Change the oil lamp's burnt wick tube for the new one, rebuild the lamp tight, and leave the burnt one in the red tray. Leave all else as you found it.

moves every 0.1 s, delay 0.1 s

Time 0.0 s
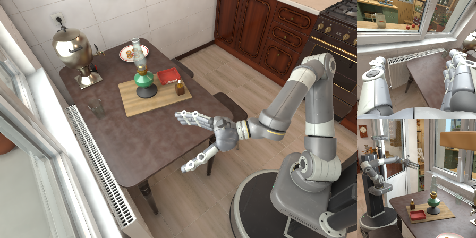C551 R501654344404529500495482598153t500408676i530590678m500590678r470590678e633640416

hold
Ri500503499r500503499
Ri500513494r500513494
Ri500520490r500520490
Ri500527483r500527483
Ri500521485r500521485
Ri500513490r500513490
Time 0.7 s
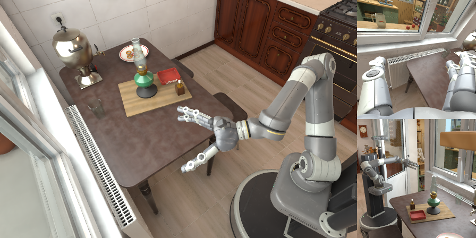C551 R501654344404529500495482598153t500407676i530618663m500590678r470618663e633640416

Ri500507494r500507494
hold
Ri500501499r500501499
R500498500
R500495500e500495500
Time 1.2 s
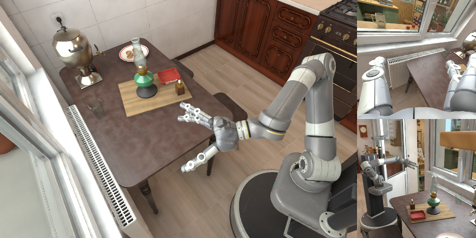C551 R501653344404529500495482598153t500407676i530625657m500590678r470625657e634640416

R500489500e500489500
R500484500e500483500
R500480500e500480500
R500476500e500479500
R500475500e500479500
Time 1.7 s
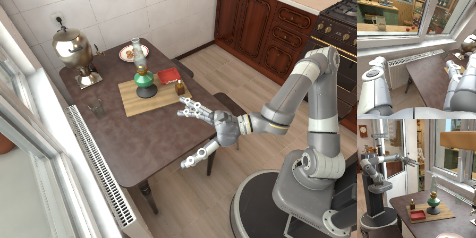C551 R501644344404529500495482598153t500407676i530625657m500590678r470625657e634631416

R500477500e500479500
R500479500e500479500
R500480500e500479500
R500480500e500479500
R500479500e500479500
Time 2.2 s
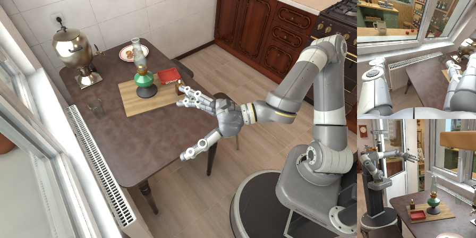C551 R501631344404529500495482598153t500407676i530625657m500590678r470625657e633619416

R500478500e500479500
R500478500e500479500
R500479500e500479500
R500480500e500479500
R500480500e500480500
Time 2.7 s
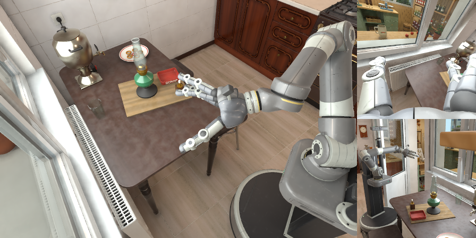C551 R501619344404529500495482598153t500407676i530625657m500590678r470625657e633607416

R500480500e500481500
R500481500e500481500
R500481500e500480500
R500480500e500480500
R501480500e500480500
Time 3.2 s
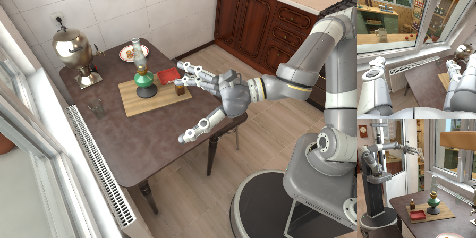C551 R501608344404529500495482598153t500407676i530625657m500590678r470625657e633596416

R501481500e500480500
R500484500e500480501
R500489500e500485501
R500495500e500492500
hold
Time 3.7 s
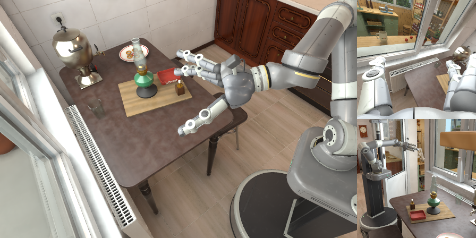C551 R501601344404529500495482598153t500407676i530625657m500590678r470625657e633588416

hold
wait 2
B500500503
B500500510
B500500519
B500500529
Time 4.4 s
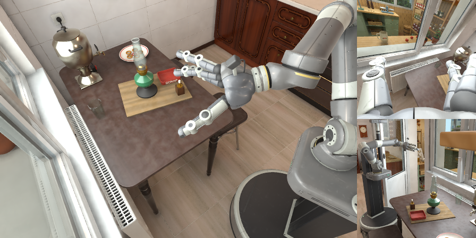C551 R501601341404529498493482598153t500407676i530625657m500590678r470625657e631588416

R500500499 B500500538
B500500546
R500500499 B500500553
R500499499 B500500560
B500500566
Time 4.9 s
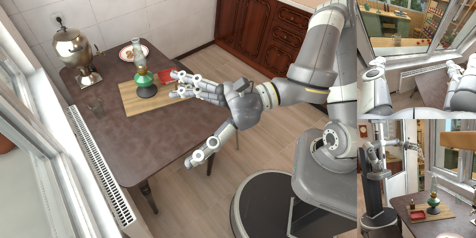C551 R502601315406529482476482595153t500407676i530625657m500590678r470625657e616587411

B500500571
B500500575
B500500578
R500500499 B500500579
B500500579
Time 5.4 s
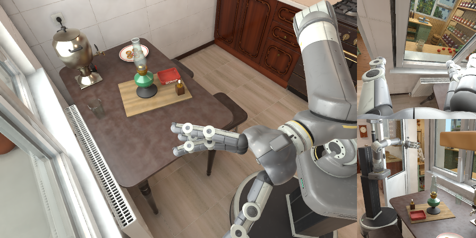C551 R513601275415529456450482585153t500407676i530625657m500590678r470625657e595587399

B500500578
B500500576
B500500572
B500500568
R500500501 B500500563
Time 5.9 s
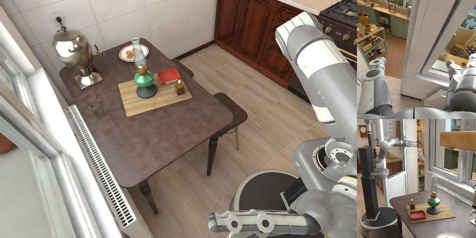C551 R537601238431529434428482567153t500407676i530625657m500590678r470625657e580587381

B500500556
B500500549
B500500542
B500500533
R499500501 B500500523
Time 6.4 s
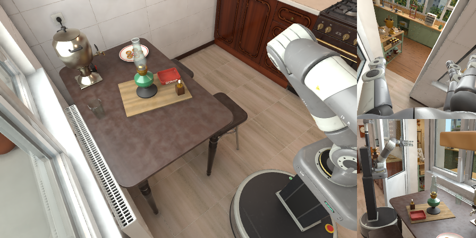C551 R558601219446529421416481551153t500407676i530625657m500590678r470625657e572587368

B500500514
R499500501
B503500495
B507500485
B512500476
